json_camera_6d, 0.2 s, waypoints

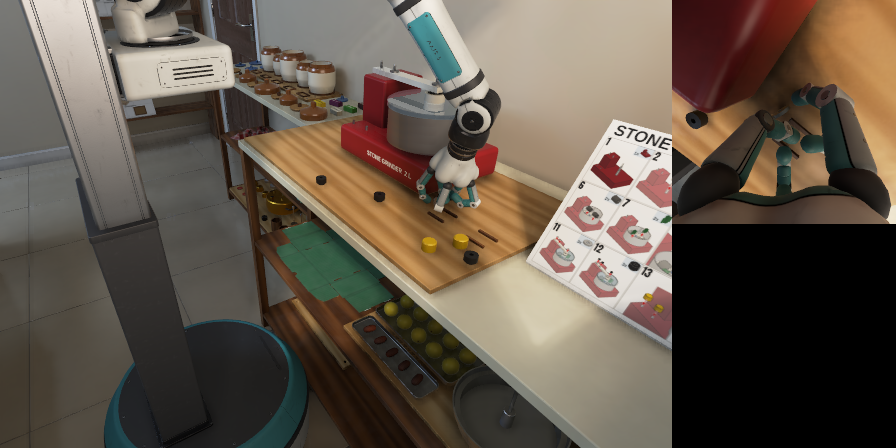R 246 -57 998, -9 62 78, 23 77 -59, 32, tips 0 18 123, 27 -9 147, 16 22 108, -16 22 109, -27 -9 146. Base. Camera 1347, 0 -85 -53
{"arm": {"position": [0.246, -0.057, 0.998], "rotation": [0.969, -0.124, 0.213, 0.230, 0.772, -0.592], "gripper": 0.032, "thumb": [0.000, 0.018, 0.123], "index": [0.027, -0.009, 0.147], "middle": [0.016, 0.022, 0.108], "ring": [-0.016, 0.022, 0.109], "little": [-0.027, -0.009, 0.146]}, "base": [0.000, 0.000, 0.000]}

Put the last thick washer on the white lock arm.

{"arm": {"position": [0.246, -0.055, 0.999], "rotation": [0.970, -0.126, 0.210, 0.229, 0.771, -0.594], "gripper": 0.032, "thumb": [0.000, 0.018, 0.123], "index": [0.027, -0.009, 0.147], "middle": [0.016, 0.022, 0.108], "ring": [-0.016, 0.022, 0.109], "little": [-0.027, -0.009, 0.147]}, "base": [0.000, 0.000, 0.000]}
